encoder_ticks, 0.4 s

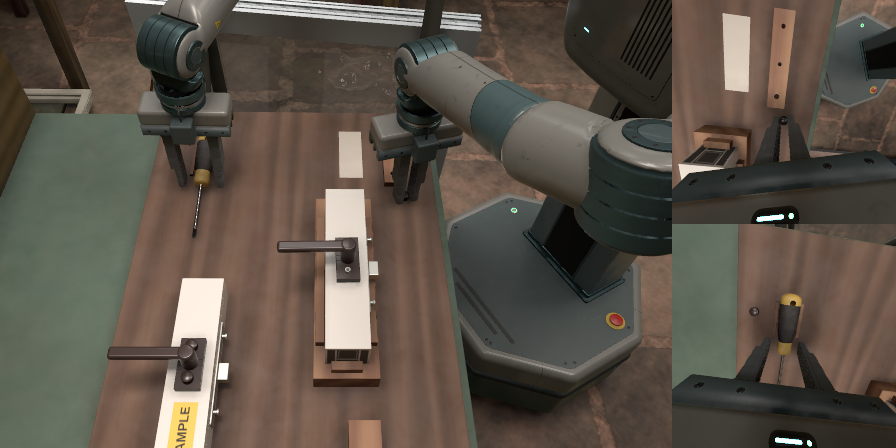R joints 96 23 -111 61 -76 76 -25, 770 -213 36, 1 0 -100, -87 49 -1, 50. L joints 100 12 -108 111 -86 72 -6, 487 -27 34, -1 0 -100, -97 23 1, 14. Torso joints 637. Base. Camera 905 453 790, -30 -51 -80, -87 49 2
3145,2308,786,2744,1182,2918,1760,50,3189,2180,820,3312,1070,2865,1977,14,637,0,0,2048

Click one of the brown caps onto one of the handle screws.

3180,2320,797,2730,1199,2960,1734,30,3238,2215,851,3286,1139,2902,1880,0,636,0,0,2048
